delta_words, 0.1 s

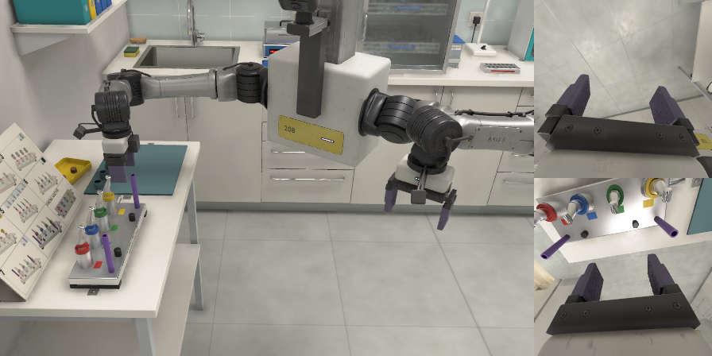R -356 637 1063, 0 100 0, 1 0 100, 70. L 299 548 772, 0 100 0, -84 0 54, 94. Base. Camera 851, 1 53 85, 100 -2 0

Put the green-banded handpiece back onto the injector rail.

done
